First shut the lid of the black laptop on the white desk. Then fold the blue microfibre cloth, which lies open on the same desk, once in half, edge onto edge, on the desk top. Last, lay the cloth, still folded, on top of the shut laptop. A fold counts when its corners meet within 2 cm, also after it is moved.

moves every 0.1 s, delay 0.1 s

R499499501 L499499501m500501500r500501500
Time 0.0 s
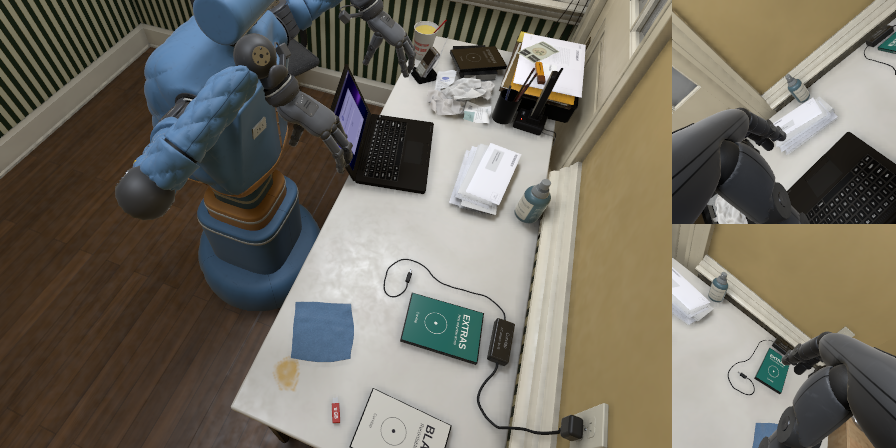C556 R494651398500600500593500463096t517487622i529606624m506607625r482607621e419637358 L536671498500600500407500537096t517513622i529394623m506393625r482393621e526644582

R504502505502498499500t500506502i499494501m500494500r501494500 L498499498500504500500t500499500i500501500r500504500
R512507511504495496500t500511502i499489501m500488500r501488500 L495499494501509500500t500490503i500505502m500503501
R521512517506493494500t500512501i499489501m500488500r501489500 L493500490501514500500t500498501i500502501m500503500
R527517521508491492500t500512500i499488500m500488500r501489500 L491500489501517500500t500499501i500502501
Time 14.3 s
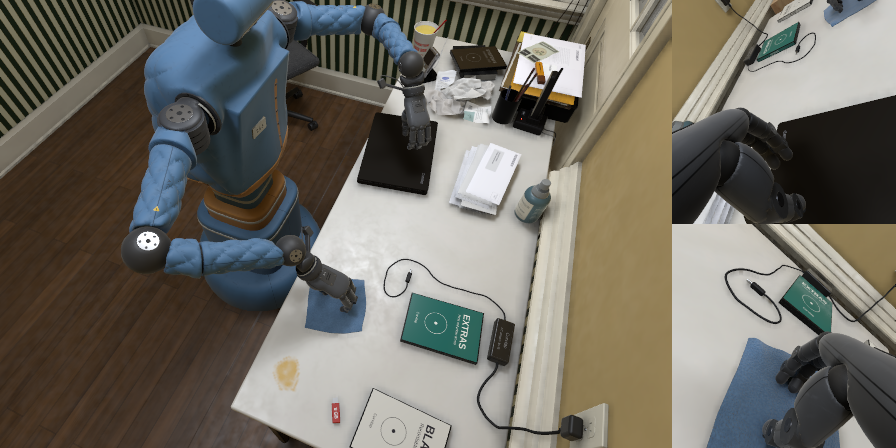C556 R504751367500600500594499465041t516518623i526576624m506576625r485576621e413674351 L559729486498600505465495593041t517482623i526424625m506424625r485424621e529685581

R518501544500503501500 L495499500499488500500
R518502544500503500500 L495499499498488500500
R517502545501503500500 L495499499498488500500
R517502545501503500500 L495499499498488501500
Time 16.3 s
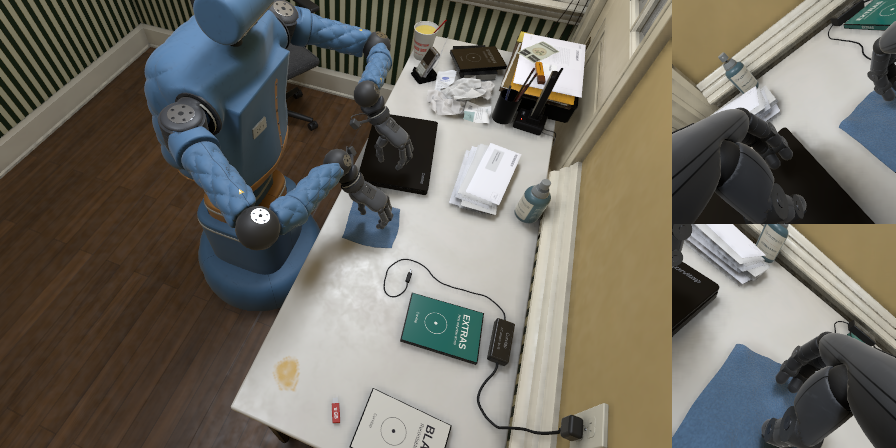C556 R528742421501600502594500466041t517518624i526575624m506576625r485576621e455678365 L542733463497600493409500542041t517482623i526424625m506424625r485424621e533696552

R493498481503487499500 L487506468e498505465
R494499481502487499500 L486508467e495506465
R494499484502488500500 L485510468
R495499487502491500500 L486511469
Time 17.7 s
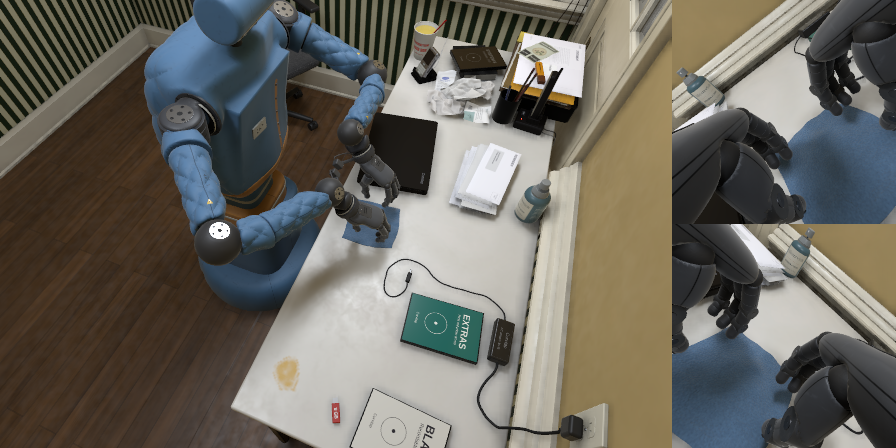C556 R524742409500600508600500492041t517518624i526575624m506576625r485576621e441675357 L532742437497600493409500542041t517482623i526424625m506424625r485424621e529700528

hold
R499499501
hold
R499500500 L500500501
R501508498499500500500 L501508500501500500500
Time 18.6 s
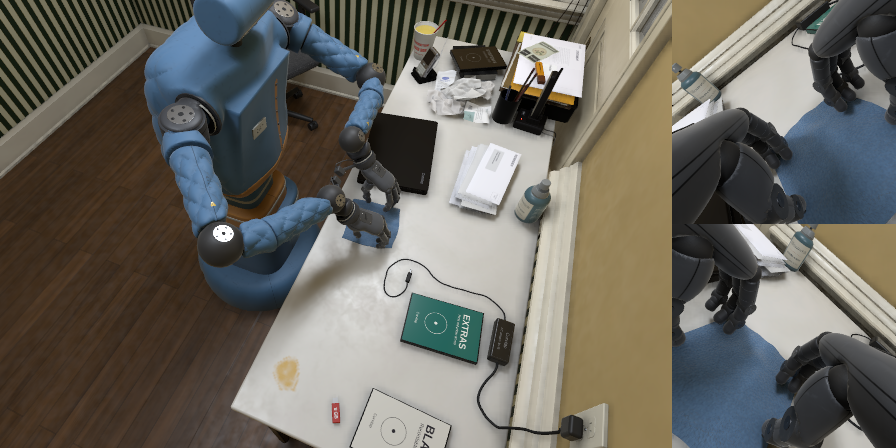C556 R525749408500600506600500492041t517518624i526575624m506576625r485576621e442679358 L533749437498600495409500542041t517482623i526424625m506424625r485424621e528703528

R499508501 L500509501
R499505501 L500505502
L499502502
hold
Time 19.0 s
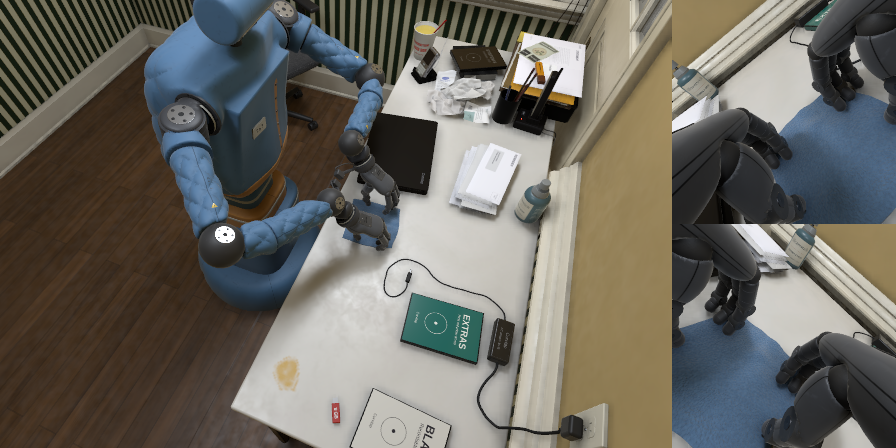C556 R525750408501600506600499492041t517518624i526575624m506575624r485576621e442680358 L533751437498600494409501542041t517482623i526424625m506425624r485424621e528703528

hold
Rt500506499i500496500m500495500r500495500 Lt500495500i499506499m500504500r500505500
hold
Ri500496500r500495500 Lm500504500r500505500
Rt500504500i500496500m500496500r500494500 Lt500496500i500504500m500504500r500505500
Rm500496501r500494500 Lr500505500
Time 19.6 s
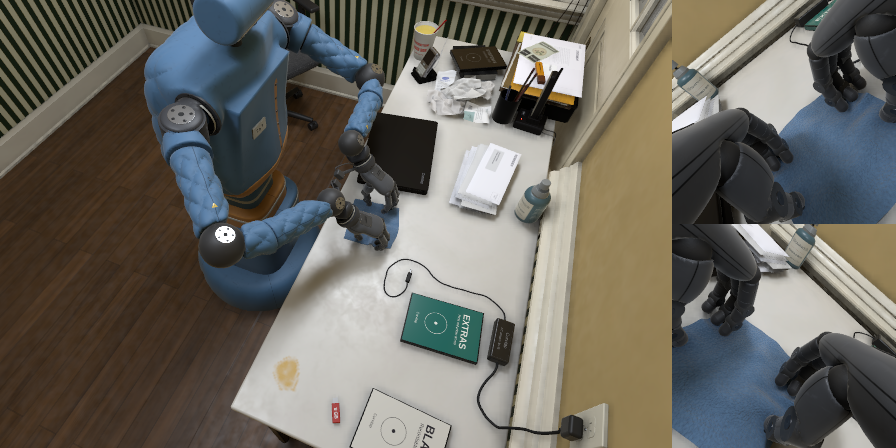C556 R525751408501600506600499492032t517523623i526571624m506571624r485571621e442680358 L533751437498600494409501542032t517478623i526430624m506429624r485429621e528703528

Ri500496501r501494500 Lt500496501i500503501m500504501r500505500
Rt500503500i500496500m500496500r501494500 Lt500496500i500504500m500503501r500505500
Rt500504500i500495500m500496500r501494500 Lt500495500i500505500m500504501r500505500
Rt500504500i499494500m500496501r501494500 Lt500494500i499505500m500504500r500505500
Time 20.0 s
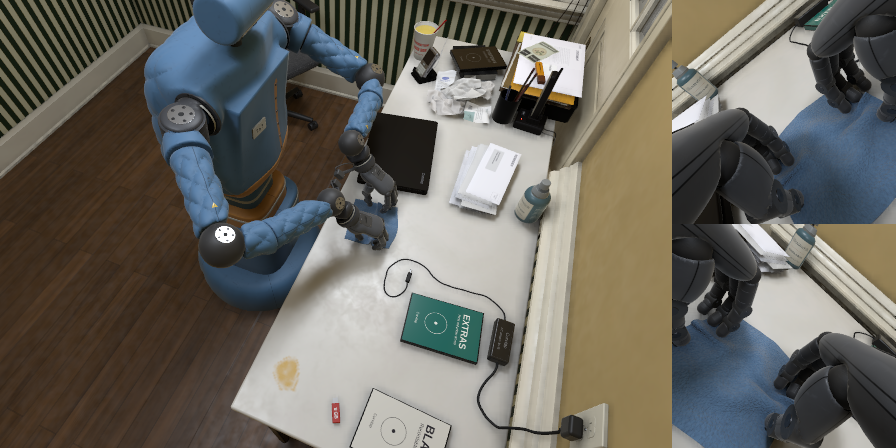C556 R525751408501600506600500492024t517525623i525566625m506565624r486563621e442680358 L533751437498600494409500542024t517475624i525435625m506433624r486436621e528703528

Rt500504500m500497501r501494500 Lt500495500i500505500m500504500r500505500
Rt500504500i499495500m500496501r501494500 Lt500495500i500505500m500504500r500505500
Rt500505500i499494500m500496501r501494500 Lt500494500i500505500m500504501r500505500
Rt500505500i499494500m500496501r501494499 Lt500494500i500505500m500504501r500505500
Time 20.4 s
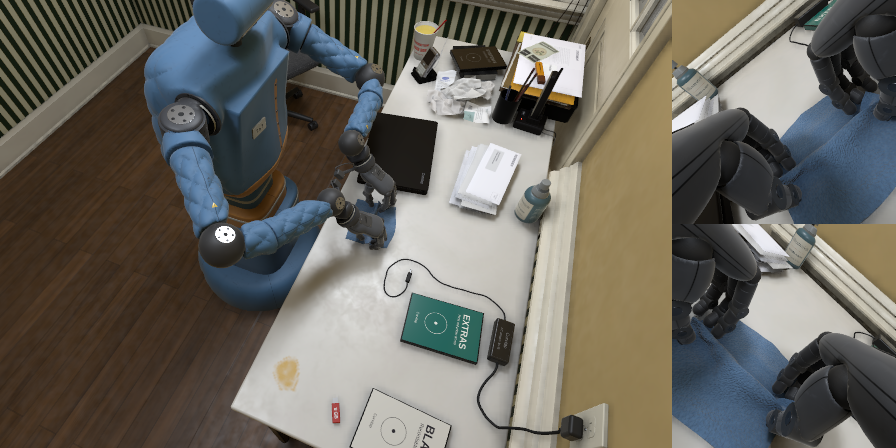C556 R525750408501600506600500492014t517529623i525560625m506560624r487555621e442680358 L533751437498600494409500542013t517470624i525441625m506439624r486442621e528703528

Rt500505500i499494499m500496500r501494499 Lt500494500i499505500m500504501r500505500
Rt500505500i499493499m500496500 Lt500494500i499506500m500505500r500505500
Rt500505500m500496501r500497500 Lt500493499i499506499m500505500r500505500
Rt500506500i500495500m500496501 Lt500492499i499507499m500505500r500505500
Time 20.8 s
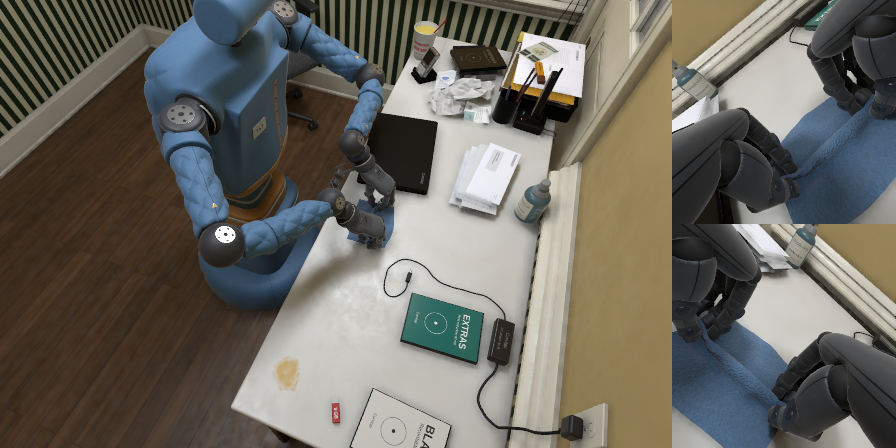C556 R525750408501600506600500492004t516533624i524553625m506554624r487548621e442680358 L533750437498600494409500542003t517465624i524446625m506445625r487448621e528703528

Rt500502499i500495499m500495500 Lt500497499m500505500
Rt501504499m500497500 Lt501493498i500504499m500501499
Rt501512497i500495498m500498499 Lt501485495i499508497m500503498
Rt502519495i499492497m500497498 Lt502479493i499511496m500504498
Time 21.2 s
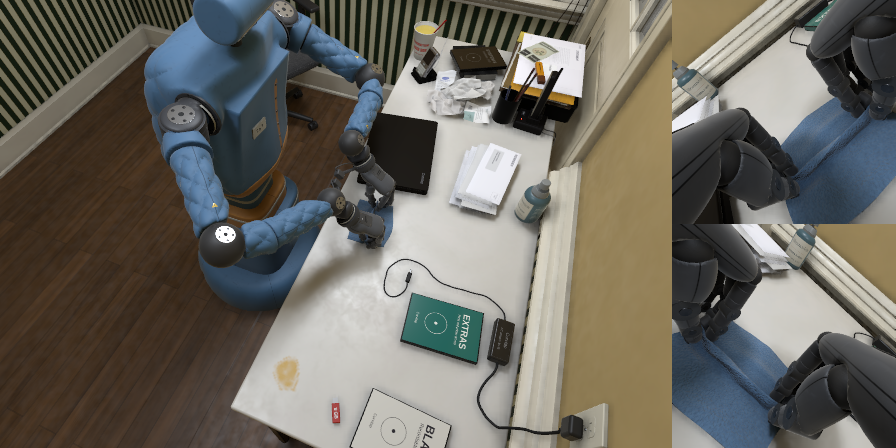C556 R526750408501600506600499492002t516532624i524550625m506550625r487547621e442680358 L533750437498600494409501542001t516465625i524448625m506447624r487452621e528703528

Rt503523493i499490496m500496498 Lt502477492i499513495m500506498
Li499513495
hold
hold
R498492501 L499491502
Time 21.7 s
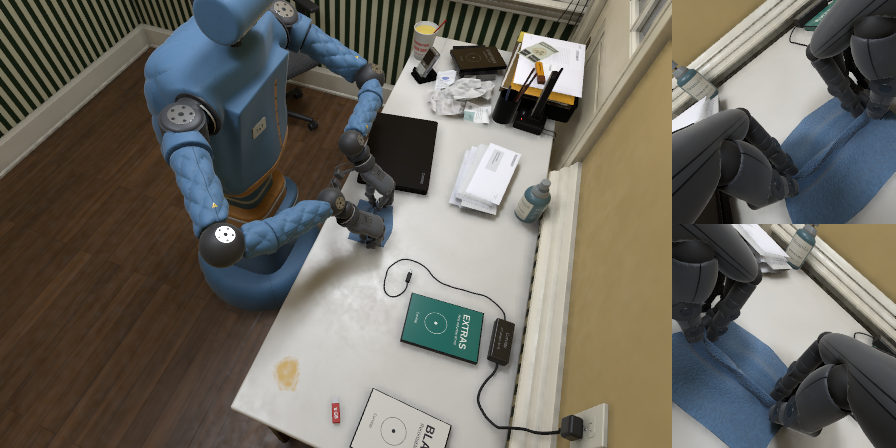C556 R525750408501600506600500492000t516535624i524551625m506551625r487547621e442680358 L533750437498600494409501542000t516463624i524448625m506447625r487452621e528703528

R497480502e499487498 L498479502500500500500
R494469503t503521493i499489496m500494497 L494469503
R488465504 L488466505
R482468505m500493497 L482468506
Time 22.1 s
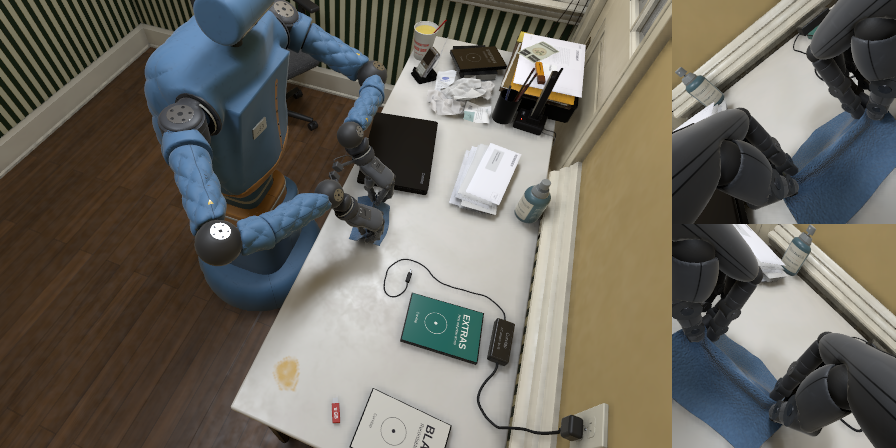C556 R523740409501600506600500492000t516535624i524550625m506552625r487547621e440674357 L530740438498600494409501542000t516463624i524448626m506447625r487452621e529699527

R478474506i499488496 L478473507
R478481507500499500500t503522492 L478481507e502493495
R483487505 L483487505
R499496501 L498496501
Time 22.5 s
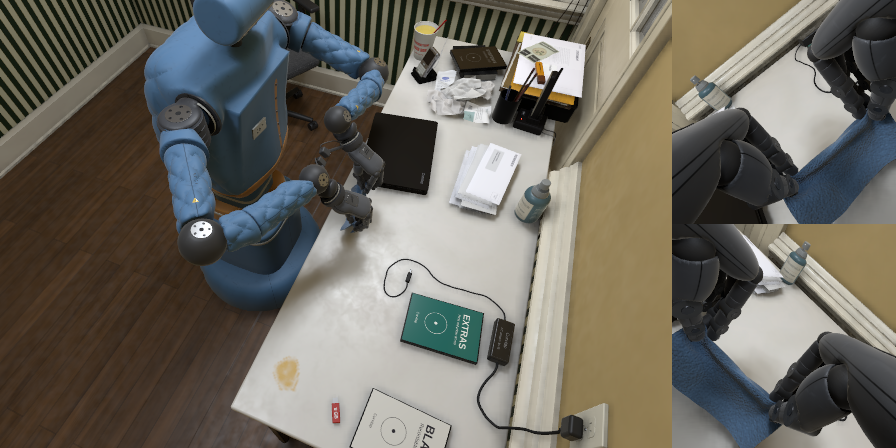C556 R514731411501600506600499492000t516535624i524550625m506552625r487547621e434671354 L522731440498600494409501542000t516463624i524448626m506447625r487452621e530696525

R514503497 L514503497500500500500
R521508496 L522508496
R522509495 L523509496
R522510495 L522510496
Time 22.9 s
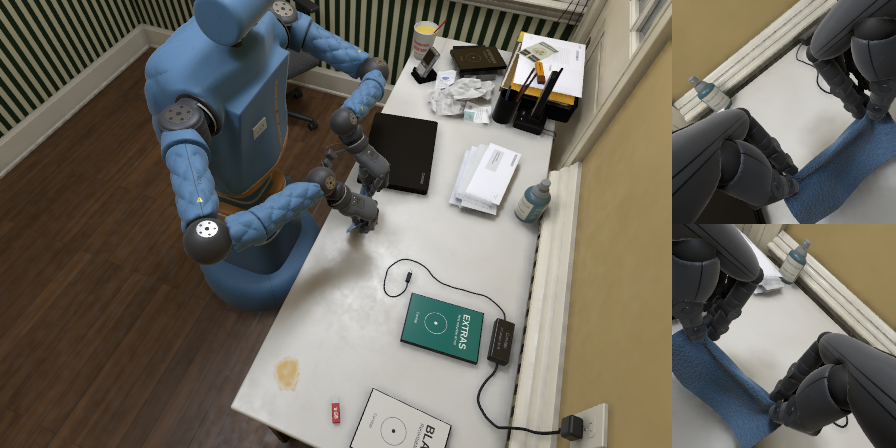C556 R522734409500600506600500493000t516535624i524550625m506552625r487547621e439672356 L530734438498600494409501542000t516463624i524448626m506447625r487452621e530697526

R521512495e516503507 L521512496
R519514496 L520514496
R518515496 L519515496
R517516496 L518517496
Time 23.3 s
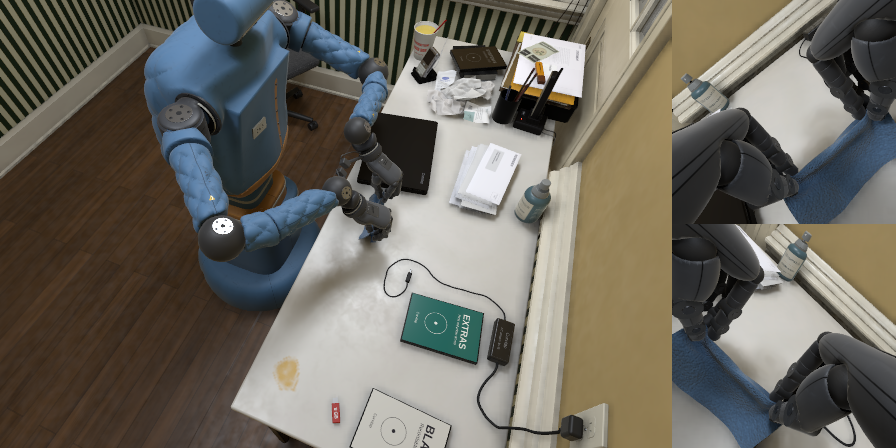C556 R531741407500600506600500492000t516535624i524550625m506552625r487547621e445674359 L539740435498600494409500542000t516463624i524448626m506447625r487452621e529698527

R517517496 L517517497
R515516496 L515517498e499503498
R512515497 L513515498
R507508499 L507508499
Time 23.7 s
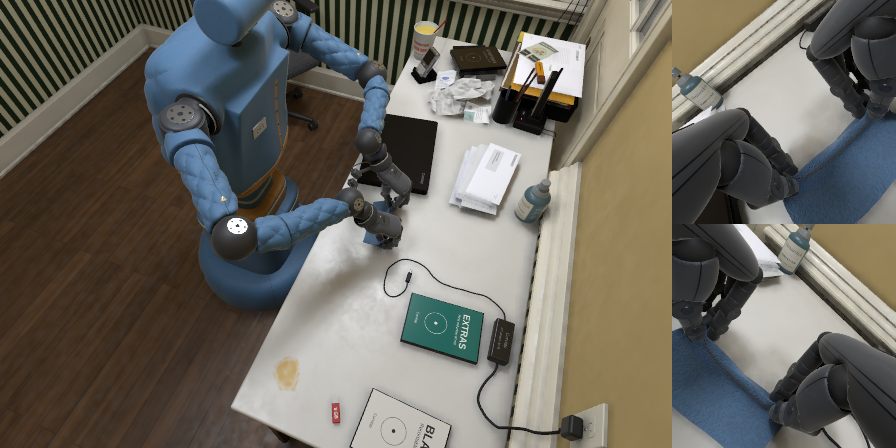C556 R538748405500600506600500493000t516535624i524550625m506552625r487547621e450678362 L546748434498600494409501542000t516463624i524448626m506447625r487452621e529700526

R502502500
L499499501
hold
Rr500501500 Lt503479492
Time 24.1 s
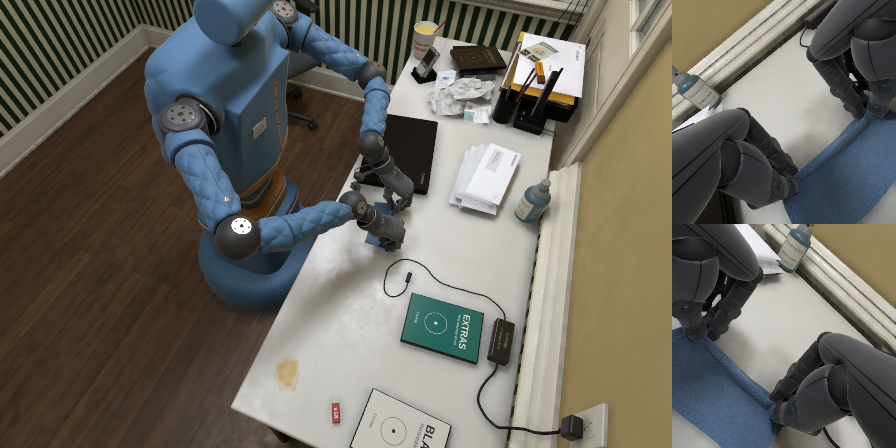C556 R539749405501600506600500493000t516535624i524550625m506552625r487547621e450679362 L546749434498600494409501542000t516463624i524448626m506447625r487452621e528700526

Rt502514495i500498499m500500498r499507501 L500498501t502488496i500505498m500499499r499494501
R499498501t501498499i501512501m500512500r498517502 Lt501504499i501490500m500488500r499484501
Rt501487499i502522500m500519499r498520501 Lt501515499i501486499m500483500r498477500
R500498501t501484500i502520500r498519500 Lt500518500i502481499m500486500r498481500
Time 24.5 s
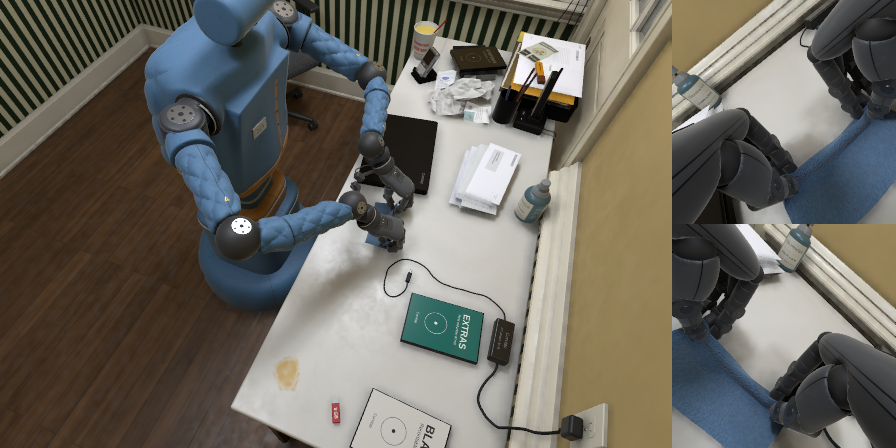C556 R538749405501600506600500492012t517533623i525559626m506563625r486562622e450678362 L546749434498600494409501542011t517467623i525440625m506437625r486438622e529700526

Ri501514499m500511500r499510499 Lm500490500r499489499
Rt500495500m500504500 Lt500505500i501493500
Ri500501499r500501499
hold
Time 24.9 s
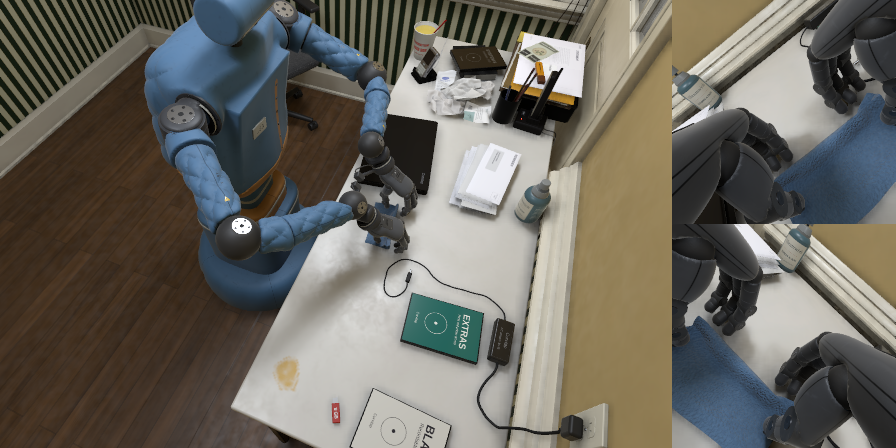C556 R539749405501600506600500492035t517520624i526572624m506572624r485573621e450678362 L546749433498600494409501542035t517479624i526427625m506427625r485427621e529700526

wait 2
L500498501
R500498501
hold
R500498500 L500498501
R500498500 L501498500
R500496501 L501497500
R499491501 L499491501
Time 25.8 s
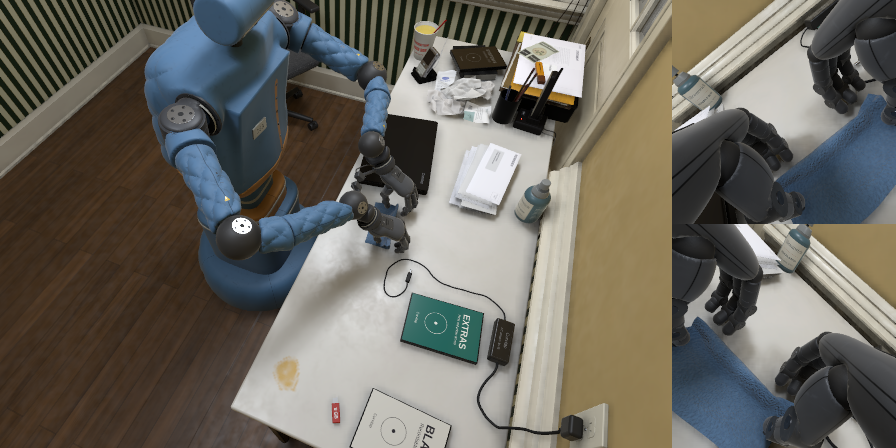C556 R539749404501600506600500492035t517520624i526572624m506572624r485573621e451678362 L547748433498600494409501542035t517479624i526427625m506427625r485427621e529700526

R498486502 L497486502
R494485503499498500500 L494485502501503499500
R491487505497495500500 L490487502502506499500
R489491506497493500500 L488491502503507499500
